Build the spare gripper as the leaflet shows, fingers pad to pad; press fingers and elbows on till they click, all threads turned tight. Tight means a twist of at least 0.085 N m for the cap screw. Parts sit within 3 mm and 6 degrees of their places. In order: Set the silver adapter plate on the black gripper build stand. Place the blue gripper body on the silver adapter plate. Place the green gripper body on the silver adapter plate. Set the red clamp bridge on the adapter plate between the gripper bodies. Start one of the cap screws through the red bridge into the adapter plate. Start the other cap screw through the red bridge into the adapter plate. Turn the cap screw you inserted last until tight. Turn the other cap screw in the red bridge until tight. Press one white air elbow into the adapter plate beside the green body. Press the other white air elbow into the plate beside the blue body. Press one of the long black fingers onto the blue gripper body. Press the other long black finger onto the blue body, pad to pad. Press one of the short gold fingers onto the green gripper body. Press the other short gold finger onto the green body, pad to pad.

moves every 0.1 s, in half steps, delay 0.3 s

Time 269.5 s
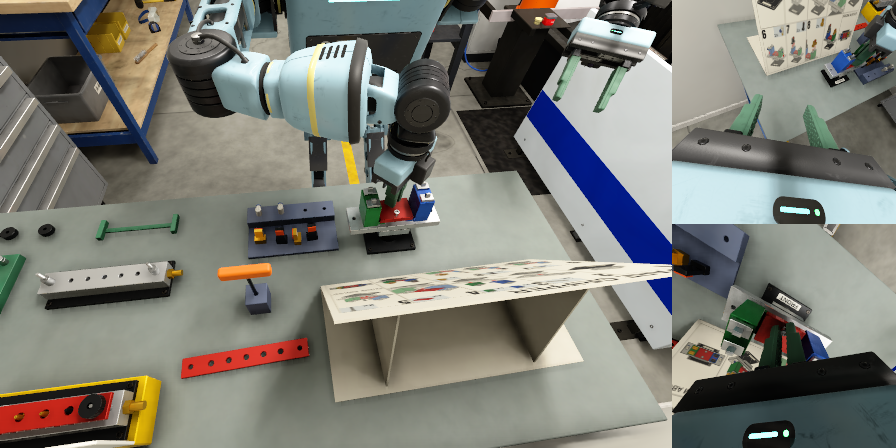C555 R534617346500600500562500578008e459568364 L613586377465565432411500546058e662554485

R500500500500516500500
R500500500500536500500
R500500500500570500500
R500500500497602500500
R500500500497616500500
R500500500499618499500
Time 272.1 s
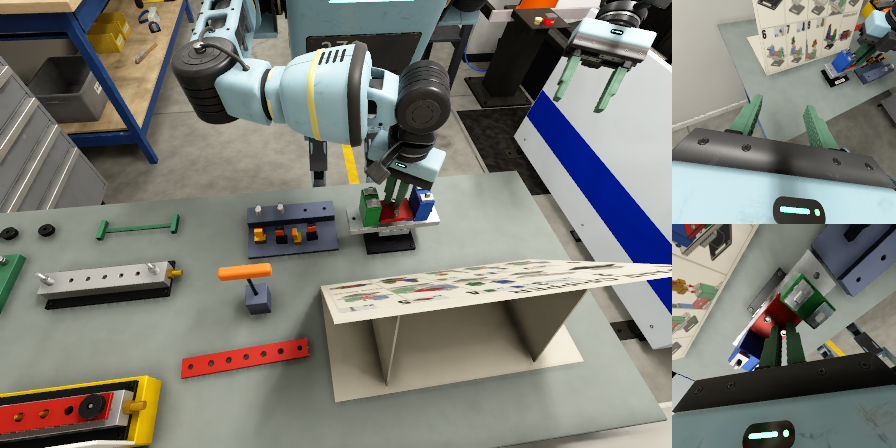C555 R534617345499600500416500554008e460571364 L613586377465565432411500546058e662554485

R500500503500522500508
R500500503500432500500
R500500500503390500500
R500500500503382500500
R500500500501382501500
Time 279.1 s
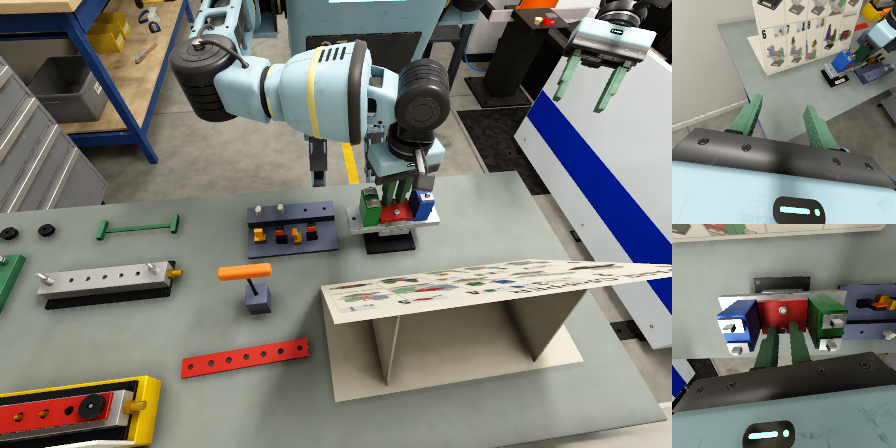C555 R534617346499600500410499457016e459570364 L613586377465565432411500546058e662554485

R500500500500384500500
R500502500501386501500
R500500500501386501500
R500500500501384501500
R500500500501384499500
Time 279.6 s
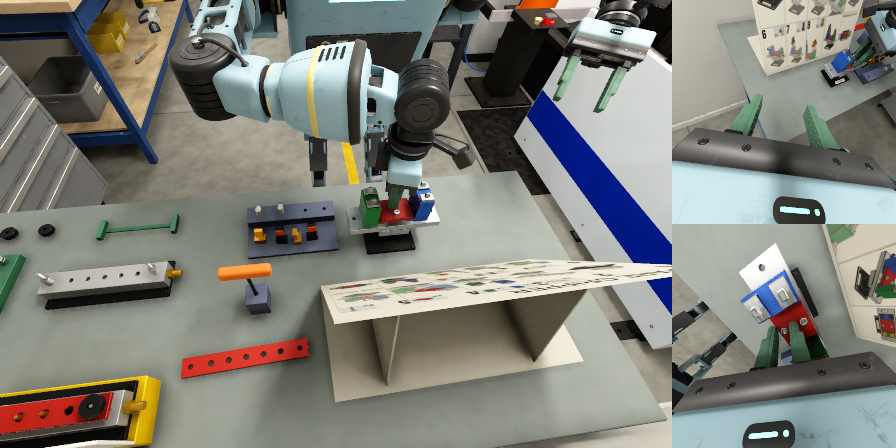C555 R534617346500600500495500400016e459569364 L613586377465565432411500546058e662554485

R500500500503384500500
R499500501501384501500
R500500500501384501500
R500500500503386500500
R500500500503386500500
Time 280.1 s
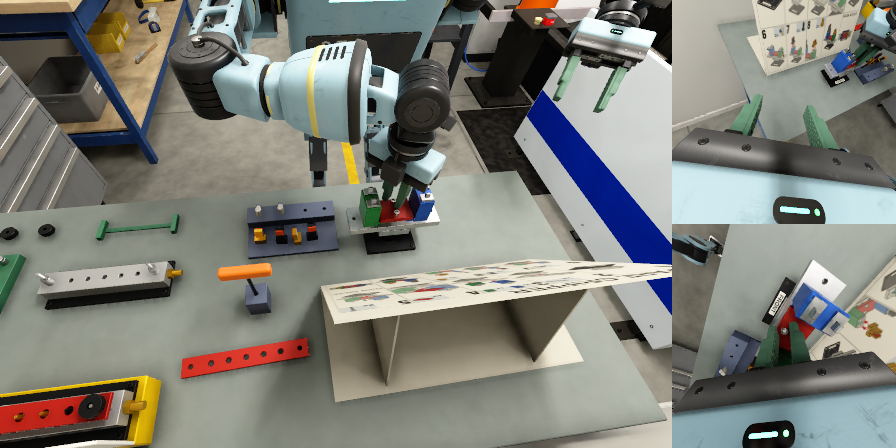C555 R534617345500600500585500448016e459569364 L613586377465565432411500546058e662554485

R500500500500384500500
R500500500500384500500
R500500500501384501500
R499500499501400501484
R500500500500482500500
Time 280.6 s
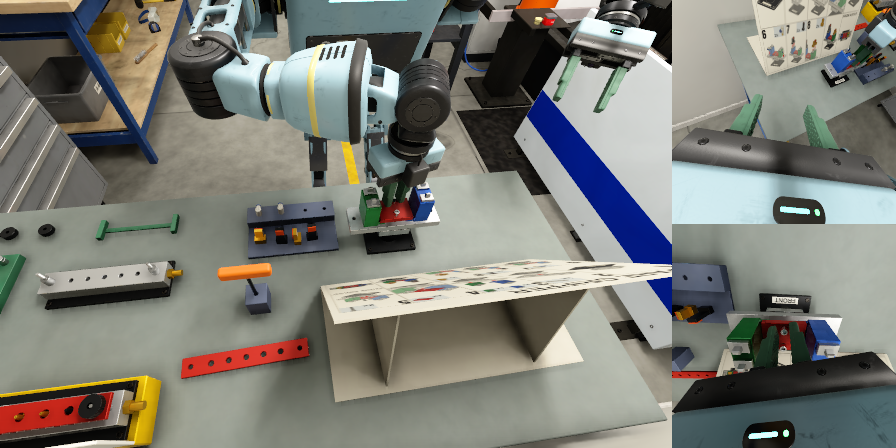C555 R534617346500600500587500550016e459568364 L613586377465565432411500546058e662554485

R500500500500568500500
R500502500499610499500
R500502500499618499500
R500502500499618499500
R500502500500618500500e500494500
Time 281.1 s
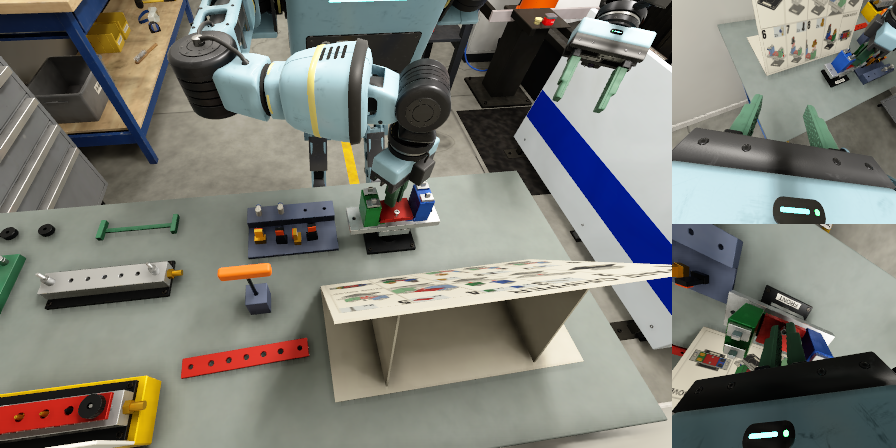C555 R534617346499600500577500564009e459568364 L613586377465565432411500546058e662554485

R499502499499620501500
R499502499497620500500
R497502500497618500500
R497502500499618499500
R497502500500618500500
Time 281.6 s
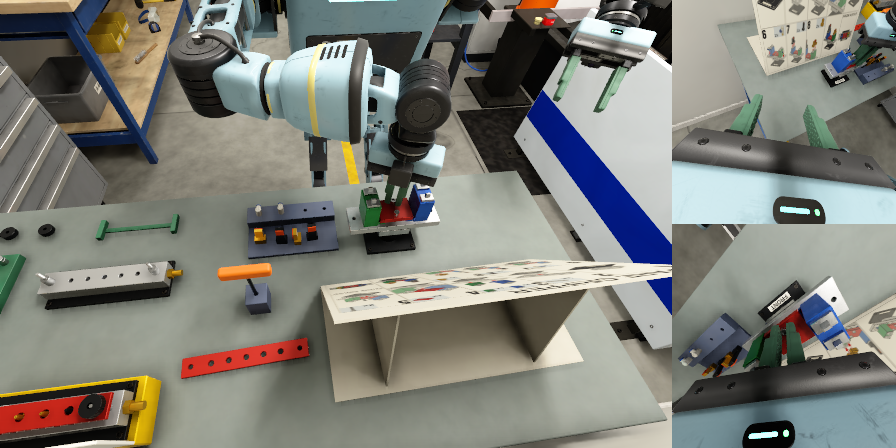C555 R534617346500600500591500459008e459568364 L613586377465564432411500546058e662554485

R497502500500618500500
R497502500499618501500
R496502502499618501500
R496502502499618501500
R496502502499620501500
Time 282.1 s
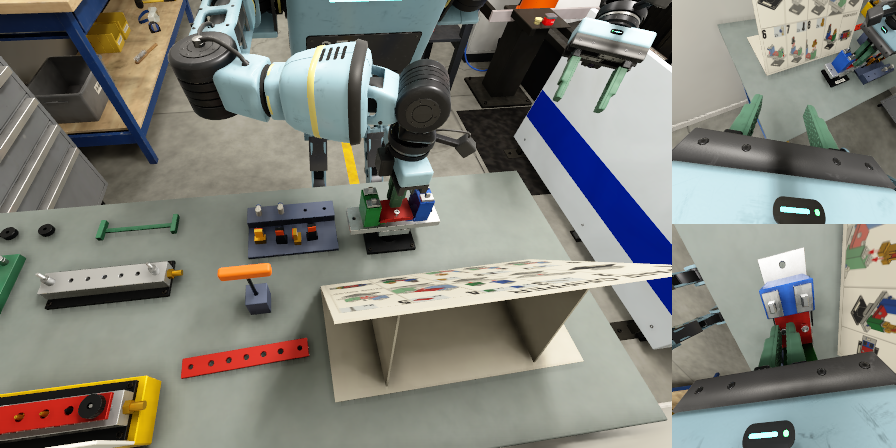C555 R534617345500600500506500400008e459569364 L613586377465565432411500546058e662554485

R497502503499620501500
R497502503499618501500
R497502503499618501500
R497502503499618501500
R497502503499618501500
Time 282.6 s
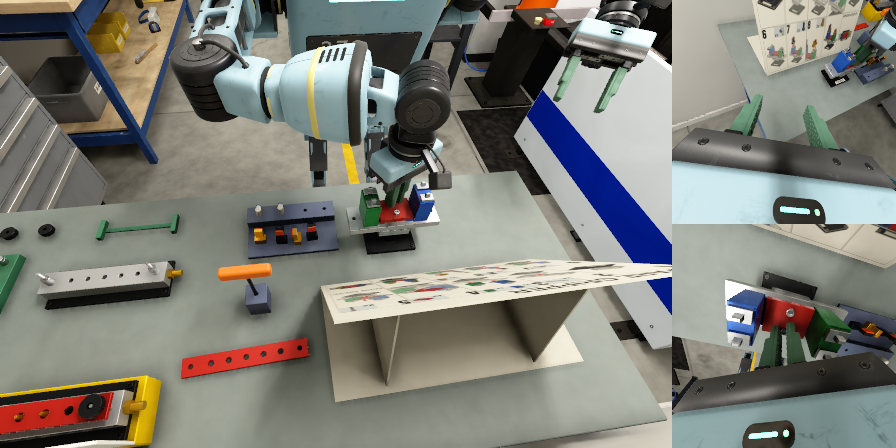C555 R534617345500600500413500450008e459570364 L613586377465565432411500546058e662554485

R499502504499618501500e500496500
R499502504500618500500
R499502504500618500500
R500502503500618500500
R500502503500602500510
